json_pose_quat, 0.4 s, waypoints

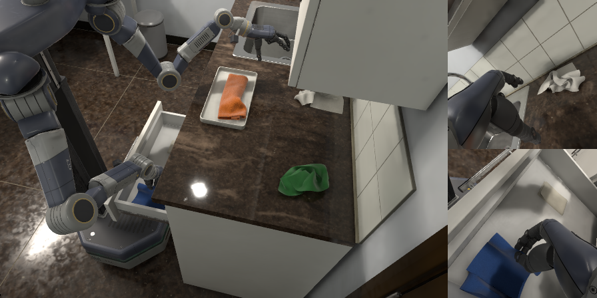R 264 -74 675, 0 -26 -97, -1 97 -26, 0, tips 17 42 123, 24 57 126, 6 55 125, -10 43 56, -22 42 51. L 633 420 1043, 49 9 -87, -85 -16 -50, 96, tips 15 12 123, 24 -104 125, 6 -106 125, -10 -41 65, -21 -39 59. Base. Camera 658 -655 1761, -11 61 -79, 97 23 3
{"right": {"position": [0.264, -0.074, 0.675], "rotation": [0.001, -0.005, 0.991, -0.130], "gripper": 0.000, "thumb": [0.017, 0.042, 0.123], "index": [0.024, 0.057, 0.126], "middle": [0.006, 0.055, 0.125], "ring": [-0.010, 0.043, 0.056], "little": [-0.022, 0.042, 0.051]}, "left": {"position": [0.633, 0.420, 1.043], "rotation": [0.199, -0.744, 0.617, -0.166], "gripper": 0.096, "thumb": [0.015, 0.012, 0.123], "index": [0.024, -0.104, 0.125], "middle": [0.006, -0.106, 0.125], "ring": [-0.010, -0.041, 0.065], "little": [-0.021, -0.039, 0.059]}, "base": [0.000, 0.000, 0.000]}

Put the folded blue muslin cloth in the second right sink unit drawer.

{"right": {"position": [0.263, -0.055, 0.658], "rotation": [-0.002, -0.006, 0.997, -0.076], "thumb": [0.017, 0.057, 0.117], "index": [0.022, 0.048, 0.122], "middle": [0.005, 0.048, 0.121], "ring": [-0.010, 0.043, 0.055], "little": [-0.021, 0.042, 0.051]}, "left": {"thumb": [0.015, 0.013, 0.123], "index": [0.024, -0.106, 0.124], "ring": [-0.010, -0.041, 0.066]}}
